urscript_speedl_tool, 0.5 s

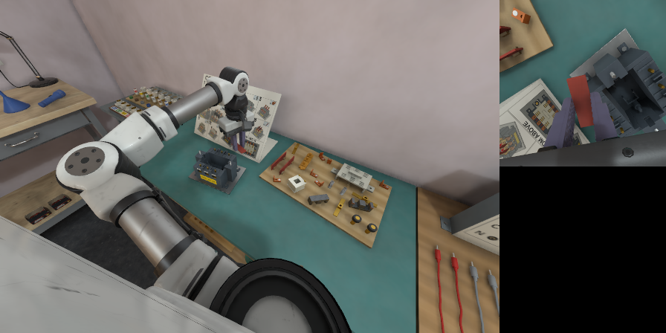R -41 398 478, 1 100 0, -79 0 -61, 21. Base. Head 20 47. Camera 551, 0 73 68, 100 0 0

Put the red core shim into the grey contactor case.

speedl(in_tool([-0.096, 0.129, -0.001, 0.00, 0.00, -0.69]), a=5)
rq_move(225)
set_base([0.000, 0.000, 0.000])
set_head([0.00, 0.00])
